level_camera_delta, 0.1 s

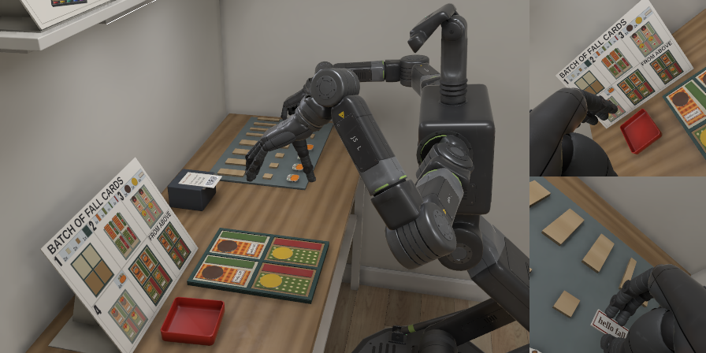R 82 849 2001, -1 100 0, -97 -1 26, 15, tips 15 30 125, 24 60 125, 6 60 125, -10 41 57, -22 41 51. L 20 557 1062, 0 100 0, 97 0 -25, 96, tips 15 12 123, 21 -106 124, 4 -106 125, -13 -107 122, -28 -104 102. Base. Camera 1725, -1 47 88, 100 3 0

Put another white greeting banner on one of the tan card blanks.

R500477445500500500485t501514496i499495498m499494497r500500500l500500500 L500500500500500500500 B500500500
